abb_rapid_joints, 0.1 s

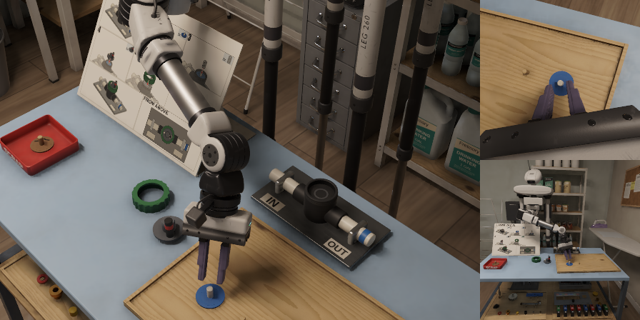R joints 12 96 -108 92 -109 55 58, 794 341 59, 41 24 -88, 52 -85 1, 23. Torso joints 672. Base. Camera 1258 893 1018, -51 -52 -69, -71 70 -1
MoveAbsJ [12.2,96.3,-107.7,92.2,-109.3,54.9,57.9], vmax, fine, tool0;
g_MoveTo 22.9;
Set_torso [672.2];
Set_base [0.0,0.0,0.0];

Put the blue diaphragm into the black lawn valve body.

MoveAbsJ [10.6,94.2,-108.7,88.9,-110.3,53.5,57.0], vmax, fine, tool0;
